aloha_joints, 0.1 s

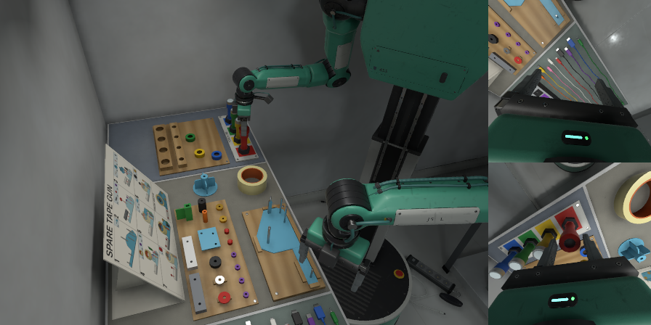R joints -33 6 44 121 26 -98 24, 168 -518 118, 0 0 -100, 84 54 -1, 52. L joints 72 15 -87 74 74 -83 59, 651 32 254, 0 0 -100, 0 100 0, 110. Torso joints 930. Base. Camera 1105 118 929, -62 -42 -66, -57 82 1
[1.257, 0.267, -1.527, 1.284, 1.290, -1.450, 1.028, 1.00, -0.580, 0.100, 0.775, 2.103, 0.459, -1.706, 0.415, 0.48, 0.930, 0.000, 0.000, 0.000]

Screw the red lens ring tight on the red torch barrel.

[1.257, 0.265, -1.527, 1.280, 1.290, -1.449, 1.026, 1.00, -0.688, 0.223, 0.691, 2.099, 0.573, -1.625, 0.092, 0.48, 0.930, 0.000, 0.000, 0.000]
